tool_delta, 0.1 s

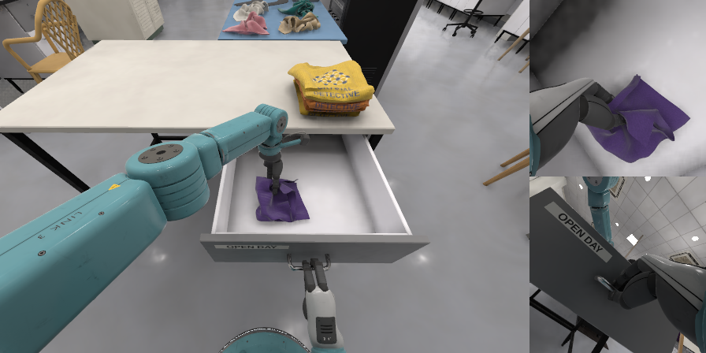R 98 481 111, 0 50 86, 1 -86 50, 0, tips 16 41 123, 21 54 125, 4 55 125. L 33 504 340, 5 71 -71, 6 -71 -70, 0, tips 13 -41 125, 21 -52 126, 2 -50 127. Base. Head 0 52. Camera 1169, 0 79 62, 100 0 0

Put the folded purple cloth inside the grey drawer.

R499500495500500500500t503529485i498477488m501490495 L499500500498501499500t506464481i498524488m503515491 B500500500 E500500
